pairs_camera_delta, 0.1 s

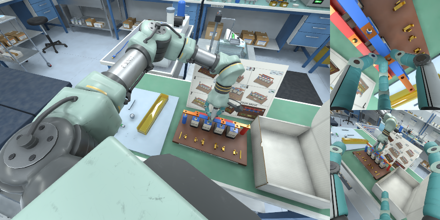R 375 227 204, -33 -66 68, 94 -18 28, 142, tips 0 -82 147, 71 41 147, -71 41 147. L 214 34 642, -6 75 66, -37 60 -71, 6, tips 0 19 146, 3 -6 142, -3 -6 141. Base. Head 39 51. Camera 634, 0 -63 -78

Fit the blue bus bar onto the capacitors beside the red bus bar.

R: position x=+0 y=+0 z=+0 rotation rx=+0.0 ry=+0.1 rz=+0.0 | L: position x=+0 y=+4 z=+4 rotation rx=-0.2 ry=+0.1 rz=+0.0 grip=+18 thumb thumb_x=+0 thumb_y=-31 thumb_z=-20 index index_x=-24 index_y=+18 index_z=-24 middle middle_x=+23 middle_y=+16 middle_z=-22 | base forward=+0 left=+0 turn_left=+0.0
